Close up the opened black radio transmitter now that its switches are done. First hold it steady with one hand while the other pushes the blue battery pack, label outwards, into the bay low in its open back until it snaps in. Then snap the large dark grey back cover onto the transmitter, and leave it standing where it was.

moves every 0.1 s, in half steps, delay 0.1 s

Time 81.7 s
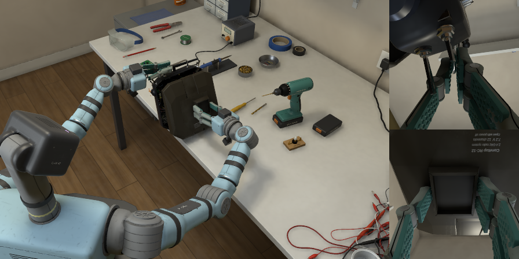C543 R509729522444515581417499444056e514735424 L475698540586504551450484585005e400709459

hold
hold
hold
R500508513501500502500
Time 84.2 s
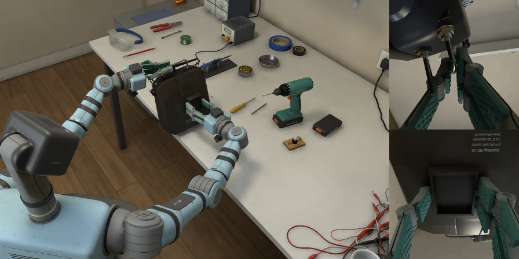C543 R502732530442509581419500442056e508731431 L475698540586504551450484585005e400709459

hold
L507532502
R505500504
hold
hold
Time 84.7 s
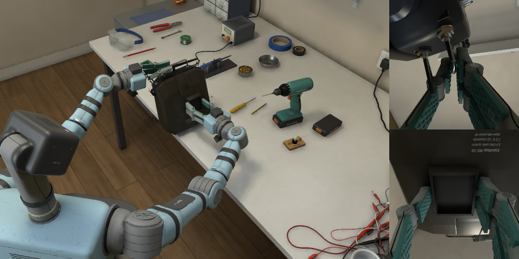C543 R502732530442509581418500442056e508732430 L475698540586504551450484585005e400709459

hold
R507506502 L508532501
R503512500
hold
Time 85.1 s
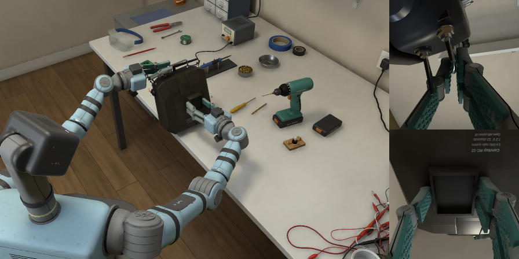C543 R503731529443508582418499443056e509732430 L475698540586504551450483585005e400709459

hold
hold
hold
hold
R503506508
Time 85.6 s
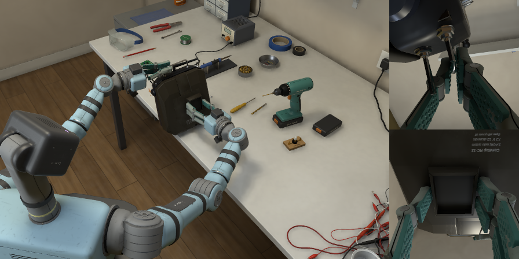C543 R503732529443508581418499442056e509733430 L475698540586504551450483585005e400709459

hold
R502506506
hold
hold
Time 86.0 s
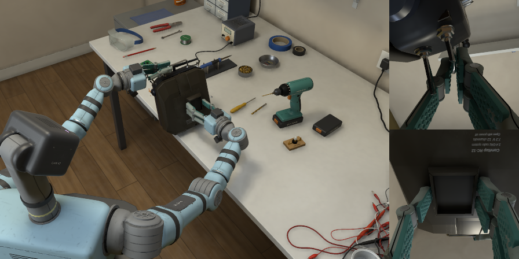C543 R503732529443508581418499442056e508732430 L475698540586504551450484585005e400709459

R504504505
R505504504
R505502504
R504500505
hold
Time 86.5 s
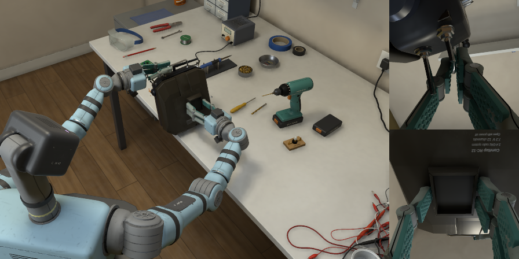C543 R503732529442508581418499442056e509733430 L475698540586504551450484585005e400709459

hold
hold
R502506509
R498508511
hold
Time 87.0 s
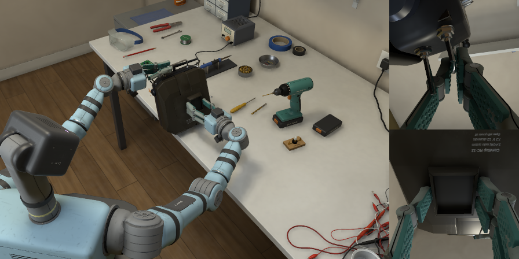C543 R503731529442508581418499442056e509732430 L475698540586504551450483585005e400709459

hold
hold
R502506509
R500506510
R500506513
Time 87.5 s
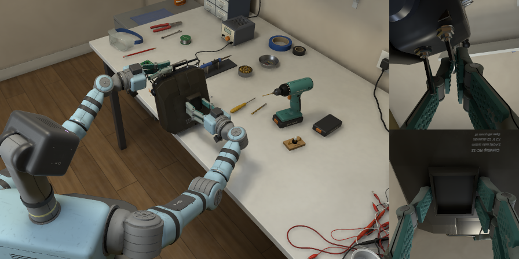C543 R502732530442508581419499442056e508732430 L475698540586504551450483585005e400709459

R500506513
hold
hold
R500506513 L507532502
R498506514
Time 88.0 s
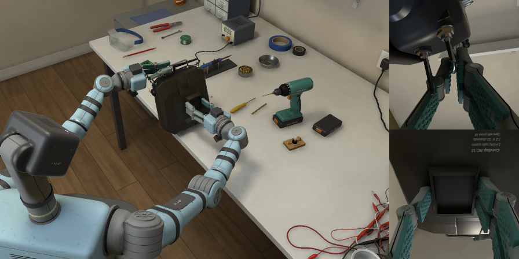C543 R502732530442508581419499442056e508731431 L475698540586504551450483585005e400710459

hold
hold
R502506509
R505504504
R508504504
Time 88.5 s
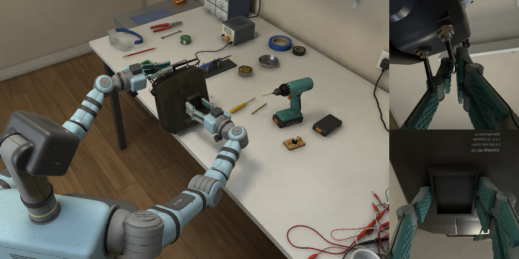C543 R502732530442508581419499441056e508731431 L475698540586504551450483585005e400710459

hold
R505506506 L505532504
R503506508
R502504509
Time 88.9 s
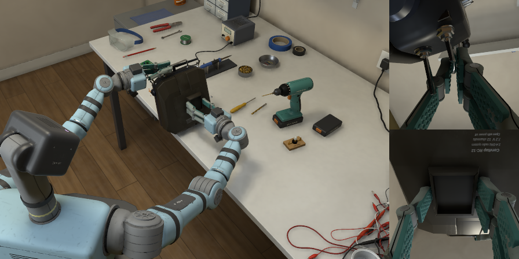C543 R503732530442508581418499442056e508731430 L475698540586504551450483585005e400710459

R498506511
R497506512
R494506515
hold
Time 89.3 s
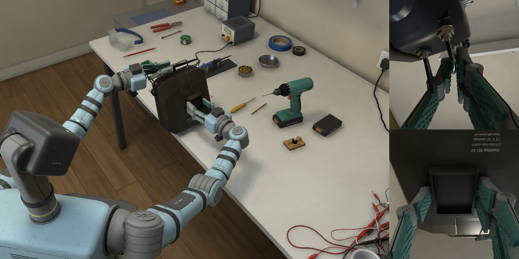C543 R503732530442508581419499442056e508730431 L475698540586504551450483585005e400710459

L508532504
hold
R495506514
R492506513 L507532502
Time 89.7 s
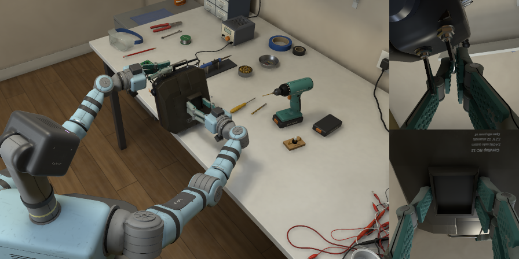C543 R503732530442508581419498442056e508729432 L475698540586504551450483585005e400710459

R494506512
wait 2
R496506511
R499504508
R501504504
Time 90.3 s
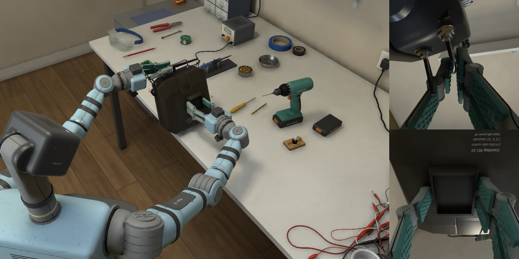C543 R503732530442508581419498442056e508730431 L475698540586504551450483585005e400710459

R502504503
R502504503 L505532504
hold
L505532504
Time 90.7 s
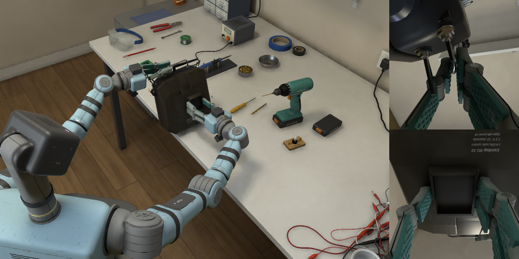C543 R503732530442508581418499442056e508731431 L475698540586504551451483585005e400709459

hold
R502504503500500500528
hold
hold
hold
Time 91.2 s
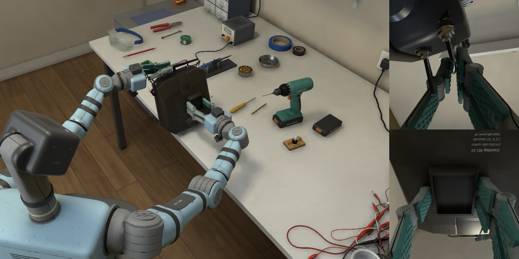C543 R503732530443508581418499442056e508731431 L475698540586504551451483585005e400710459

hold
hold
hold
L505532506
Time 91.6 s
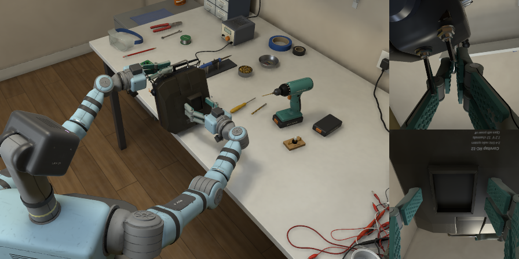C543 R503731530443508581418499442084e509731430 L475698540586504551451483585005e400710459

R502506506
hold
hold
hold
R505506504
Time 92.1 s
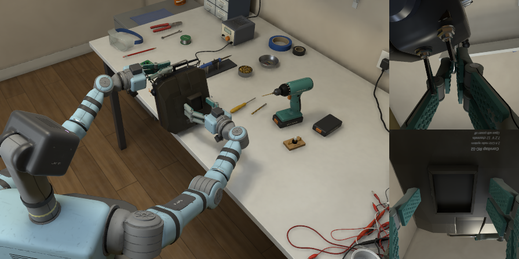C543 R503732530442508581418499442084e509731431 L475698540586504551451483585005e400709459

R514504492
R523502478 L505530504
R534500462502500499500 L505524504
R536492454507498492500 L505516504
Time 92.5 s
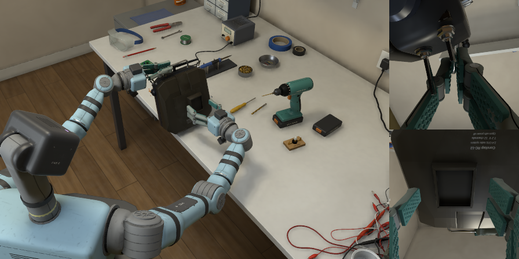C543 R506731526443508582418499443084e511733428 L475698540586504550451483585005e400710459

R519478469515496476500 L507508502494502505500
R498466491526494461500 L510502497495502506500
R488460501531494455500 L514502489500502507500
R487456502530494453500 L517502480506502508500
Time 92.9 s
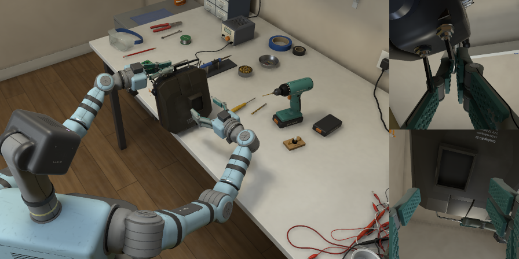C543 R509725520443510582422525443084e515736422 L476698539586507550452483586005e400709459

R485456504530494453500 L520504473509504508500
R485456504530494453500 L521504475509506508500
R485456504530494453500 L517504480506506505500
R485456504532494452500 L514504485504506502500
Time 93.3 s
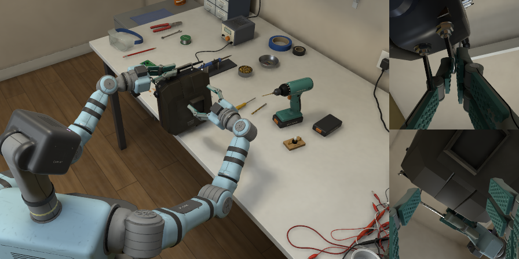C543 R506715521444512582441563450084e515733424 L480698534587509549455472585005e403713456

R485456504532494452500 L510504490
R484456502530496453500 L505502494498504501500
R484454502531496455500 L504502495498504501500
R484458502529496456500 L502500496
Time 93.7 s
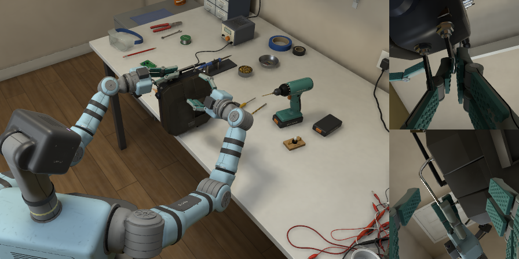C543 R503705521445514583472590466084e514730427 L481698533588509547458469585005e404714456

R487460502528496457500 L502500496498502501500
R488466501523496463500 L502500496500504500500
R490472500518496474500
R494482499513498483500
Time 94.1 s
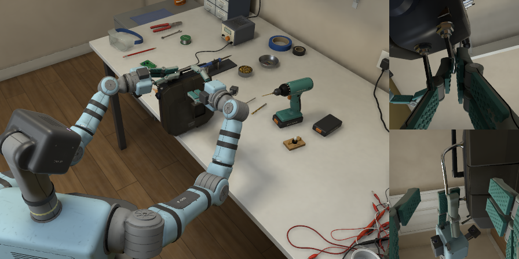C543 R500697522447514584502599484084e513727430 L482698532589509545459469586006e404714456

hold
R499498498502500499500
hold
hold
hold
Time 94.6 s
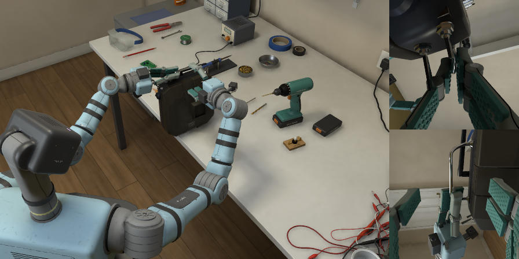C543 R499696522447514584508599488084e512726431 L482698532589509545459469586006e404713456

hold
R500498497
R499496496
R498494494
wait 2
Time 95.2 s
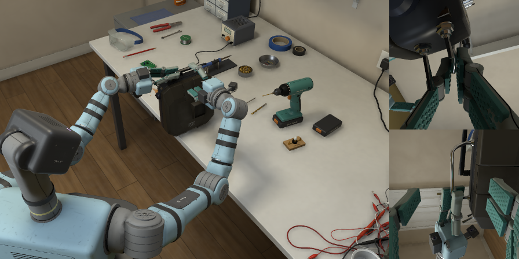C543 R499695521447514584507599488084e512726430 L482698532589509545459469586005e404713456

hold
R499498498500500500460 L500500497497500500518
R499498498500500500460
R499498498500500500460
R500500500500500500460 L500500500
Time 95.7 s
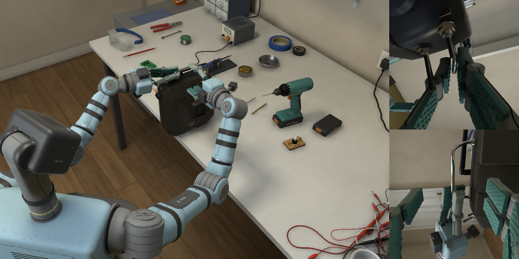C543 R499695521447514584507599488070e512726430 L482698532589509545459469586014e404714456

R500500500500500500470
hold
hold
hold
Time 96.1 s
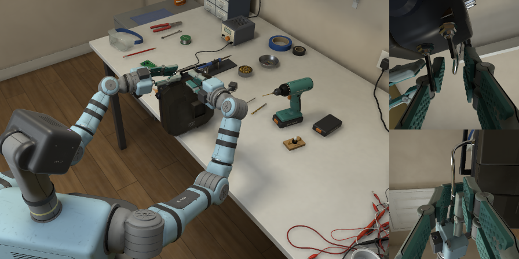C543 R499695521447514584507599488022e512726430 L482698532589509545459470586024e404713456

R498500504
R494500512
R490502520 L492498496
R488502521 L480498490
R488500521 L464498482
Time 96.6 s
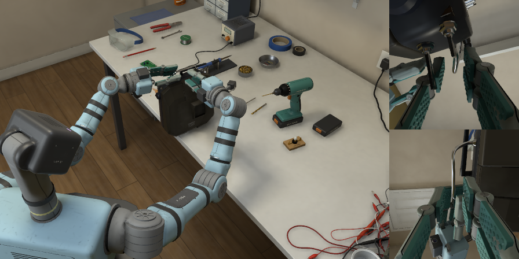C543 R498695523447514584507599488022e511725432 L481698532589509545459470586024e404714456

R489500523 L451496474
R488500521 L442494468
R488500521 L439492468
R488502521 L439492468
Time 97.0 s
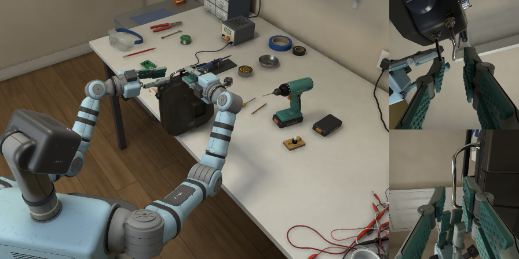C543 R495695528447514584507599488022e507723435 L471697526588509546458470586024e402726453

R487502520 L440494470
R489502518 L451496474
R489502518 L465496479
R489502516 L479498488
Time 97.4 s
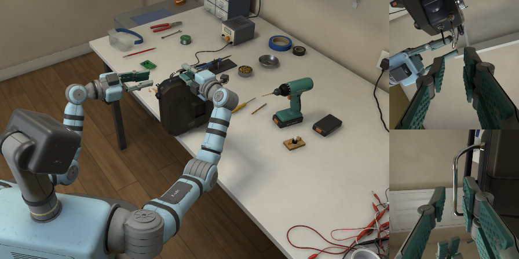C543 R493696533447514584507599488022e504720438 L458696520588509546458470586024e396733452

R491502514
R494502512
hold
hold
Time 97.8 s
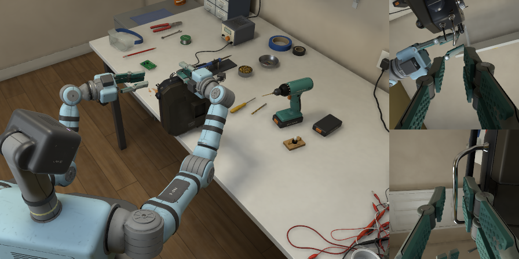C543 R490696536447514584507599488022e502718439 L455696518589509545459470586024e395735452

hold
R500500500500500500478
R500500500
hold
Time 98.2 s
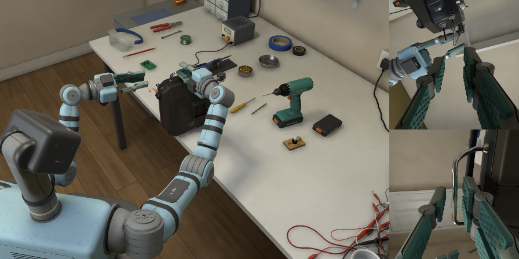C543 R491697536447514584507599488015e502718440 L455696518589509545459470586024e395734453

hold
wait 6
R500494497
hold
R499492498
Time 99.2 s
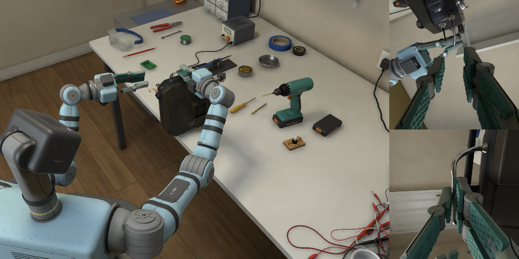C543 R491697537447514584507599488004e502718439 L455696519589509545459470586024e395734453

hold
hold
R499476496
R502460493502502499500
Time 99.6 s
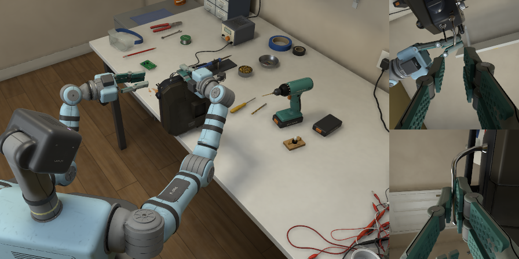C543 R491697537447515584508599488004e502718440 L455696519589509545459470586024e395734453

R523456478502512499500
R546464461503522500500
R562474449503528500500
R571484445503530500500
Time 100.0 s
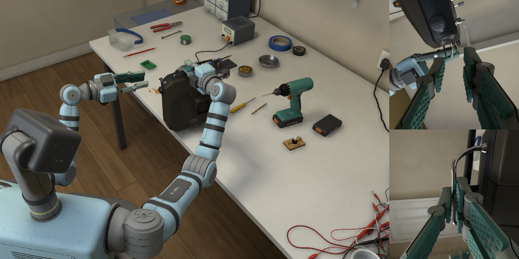C543 R496690533456515589506599487004e505719438 L455696519589509545459470586024e395734453

R573490441502532499500
R572492439502534499500
R569492439502534499500
R568492440502534499500
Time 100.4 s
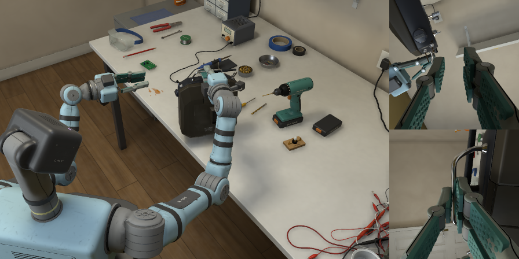C543 R512688520480514597503599486004e514727429 L455696519589509545460470586024e395734453

R568494440502536499500
R566494438502536499500
R565494440502536499500
R563494441500536500500
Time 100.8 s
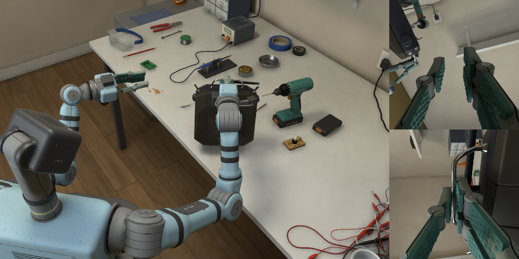C543 R527687507507514599499599486004e523731418 L455696519589509545459470586024e395734453

R564492438502536499500
R562494439500536497500
R563496441499538498500
R561496445500536500500
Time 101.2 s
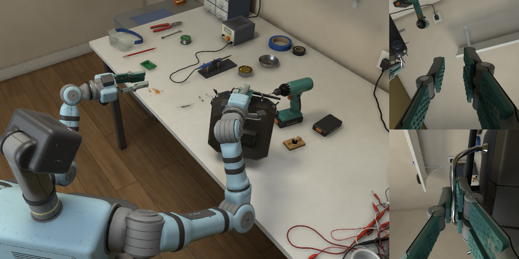C543 R541687494533514593496599487004e530730408 L455696519589509545459470586024e395734453

R561496445500536500500
R560496446500538500500
R561496445502538499500
R562496449502538499500
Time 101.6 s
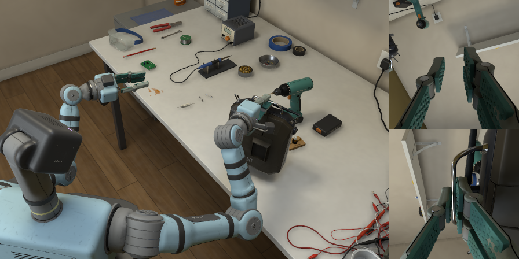C543 R555687482557514581492599488004e533728403 L455696519589509545459470586024e395734453

R563496451500538500500
R562498452500538500500
R560498453502538499500
R561498455502538499500
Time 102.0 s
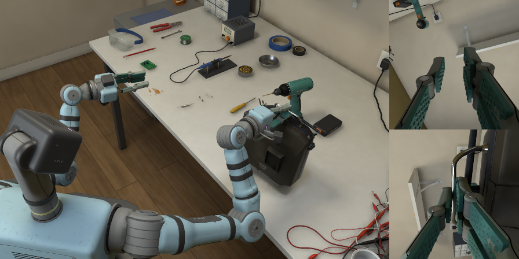C543 R568688472576514563489599491004e534728401 L455696519589509545459470586024e395734453

R559498459500538500500
R559498462500536500500
R555498464502534499500 L496498498
R549496466502532499500
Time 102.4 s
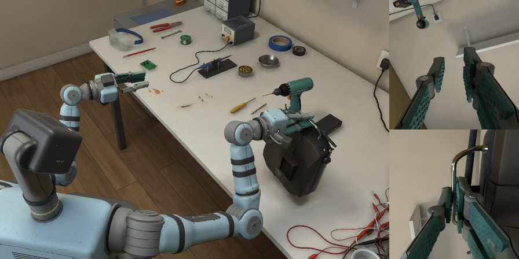C543 R584689462592515537486599495004e533728405 L455696519589509545459470586024e395734452

R545496470500530497500
R541498472500526497500
R538498474500524500500
R537498475500524500500
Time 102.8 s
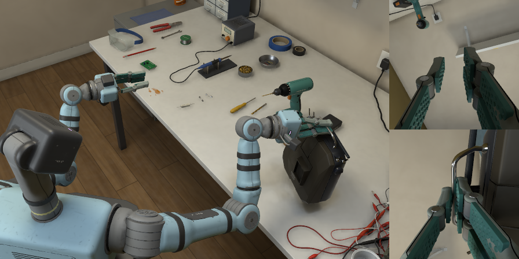C543 R594689457597514519486599498004e531727408 L455696518589509545459470586024e395735452

R530506480500520497500
R521514485500514497500
R507518490
R499518496
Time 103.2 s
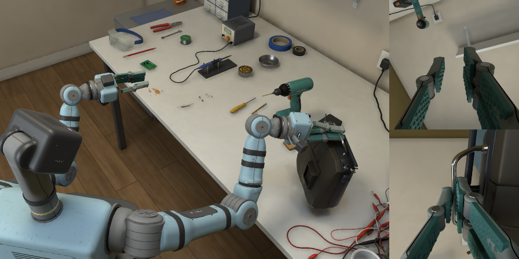C543 R601692453599514505486599500004e530726410 L455696518589509545459470586024e395734452

R496512498
R496506498499502498500
R496502498
R496500498
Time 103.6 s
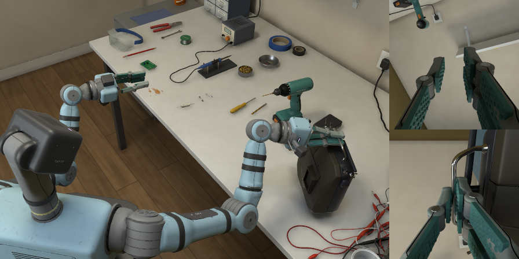C543 R602696453599514504486599500004e530728408 L455696518589509545459470586024e395734453

hold
hold
hold
R499498498
R498500497
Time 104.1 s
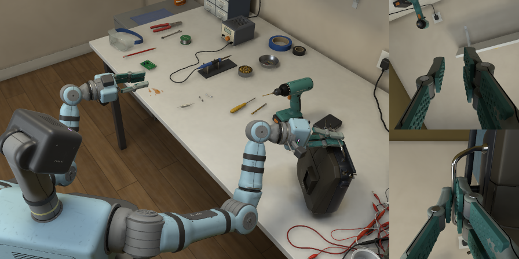C543 R601697453599514504486599500004e530729408 L455696518589509545459470586024e395734453

hold
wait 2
R499496498500500500500
hold
hold
